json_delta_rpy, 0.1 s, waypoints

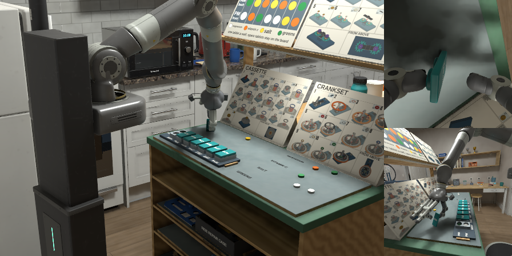R 689 158 61, 23 30 -92, 58 72 38, 46, tips 0 -36 158, 30 124 157, 0 33 160, -30 121 160. Base. Camera -734 -1243 702, 65 69 -32, 73 -68 0

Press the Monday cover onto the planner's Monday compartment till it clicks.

{"arm": {"position": {"x": 1.4, "y": 1.5, "z": 2.0}, "rotation": {"roll": 0.5, "pitch": 0.0, "yaw": -0.3}, "grip": 0.31, "thumb": {"thumb_x": 0.0, "thumb_y": 0.4, "thumb_z": -0.1}, "index": {"index_x": 0.0, "index_y": -0.1, "index_z": -0.9}, "middle": {"middle_x": 0.0, "middle_y": 0.3, "middle_z": 0.1}, "ring": {"ring_x": 0.0, "ring_y": 3.0, "ring_z": -3.0}}, "base": {"forward": 0.8, "left": 0.0, "turn_left": 0.0}}
